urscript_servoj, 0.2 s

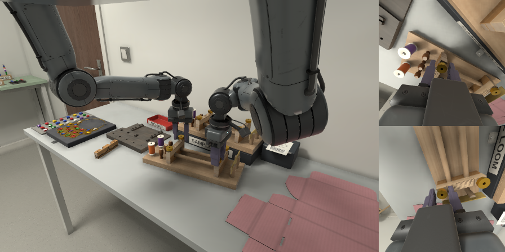R joints 20 8 -40 73 -73 -70 14, 392 -53 93, 1 0 -100, 100 9 1, 33. L joints 6 0 -11 80 -16 -86 56, 450 152 92, 0 0 -100, 49 -87 0, 33. Torso joints 650. Base. Camera -168 -340 503, 73 53 -42, 59 -81 1
servoj([0.3565, 0.1410, -0.6999, 1.2773, -1.2744, -1.2272, 0.2381]) # right
rq_move(165) # right
servoj([0.1048, 0.0006, -0.1975, 1.3938, -0.2719, -1.4954, 0.9741]) # left
rq_move(165) # left
set_torso([0.650])
set_base([0.000, 0.000, 0.0000])

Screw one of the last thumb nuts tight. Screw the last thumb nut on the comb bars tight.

servoj([0.4514, 0.1851, -0.8515, 1.2572, -1.3126, -1.0973, -0.0850]) # right
servoj([0.0925, -0.0187, -0.2213, 1.4032, -0.0291, -1.4995, 1.2289]) # left
set_base([0.000, 0.000, 0.0001])
